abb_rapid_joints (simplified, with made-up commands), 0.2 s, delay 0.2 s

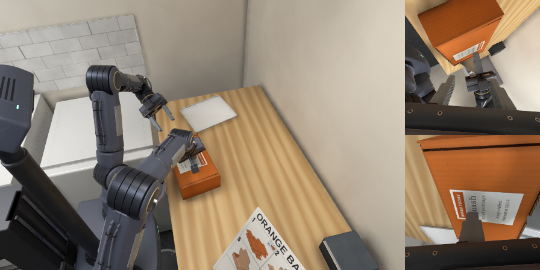R joints -55 47 3 86 -12 39 -40, 362 260 106, 17 41 -90, -95 -18 -26, 0. L joints 36 11 -39 100 -137 -108 -2, 272 403 176, 41 -83 -37, 82 17 54, 60. Torso joints 502. Base. Camera 323 -433 933, 8 69 -72, 98 -18 -6
T_ROB_R: MoveAbsJ [-54.9,47.2,2.7,85.5,-12.3,38.5,-39.9], v10, fine, tool0;
T_ROB_R: g_MoveTo 0.0;
T_ROB_L: MoveAbsJ [35.9,10.9,-39.2,100.2,-137.4,-108.1,-1.9], v10, fine, tool0;
T_ROB_L: g_MoveTo 60.3;
Set_torso [501.8];
Set_base [0.0,0.0,0.0];

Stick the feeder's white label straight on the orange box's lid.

T_ROB_R: MoveAbsJ [-57.2,45.2,2.1,89.7,-12.6,36.7,-37.3], v100, fine, tool0;
T_ROB_R: g_MoveTo 0.3;
T_ROB_L: MoveAbsJ [37.6,11.7,-39.7,97.0,-137.1,-110.1,-4.0], v80, fine, tool0;
